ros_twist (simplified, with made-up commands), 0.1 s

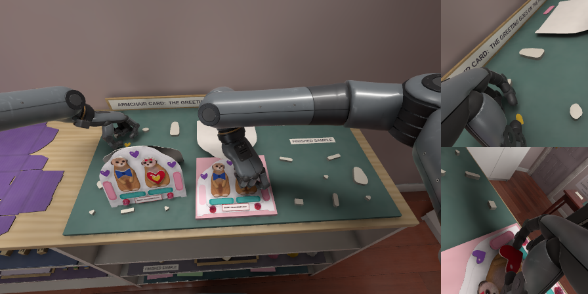R 426 -75 48, 0 -1 -100, -86 -52 0, 21, tips 18 20 108, 26 71 108, 6 44 65, -13 42 58. L 582 300 27, -18 -18 -97, -85 52 6, 12, tips 17 -27 108, 26 -66 109, 6 -44 75, -13 -40 66. Base. Camera 126 1 556, 63 0 -77, -1 -100 0

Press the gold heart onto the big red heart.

right_twist: {linear: {x: 0.008, y: 0.034, z: -0.024}, angular: {x: 0.03, y: -0.03, z: 0.39}}
right_gripper: {position: 0.006}
right_thumb: {thumb_x: 0.000, thumb_y: 0.000, thumb_z: 0.000}
right_index: {index_x: 0.000, index_y: 0.000, index_z: 0.000}
right_middle: {middle_x: 0.000, middle_y: 0.000, middle_z: 0.000}
right_ring: {ring_x: 0.000, ring_y: 0.000, ring_z: 0.000}
left_twist: {linear: {x: 0.003, y: 0.000, z: -0.005}, angular: {x: 0.00, y: 0.00, z: 0.00}}
left_gripper: {position: 0.012}
left_thumb: {thumb_x: 0.000, thumb_y: 0.000, thumb_z: 0.000}
left_index: {index_x: 0.000, index_y: 0.000, index_z: 0.000}
left_middle: {middle_x: 0.000, middle_y: 0.000, middle_z: 0.000}
left_ring: {ring_x: 0.000, ring_y: 0.000, ring_z: 0.000}
cmd_vel: {linear: {x: 0.000, y: 0.000}, angular: {z: 0.00}}
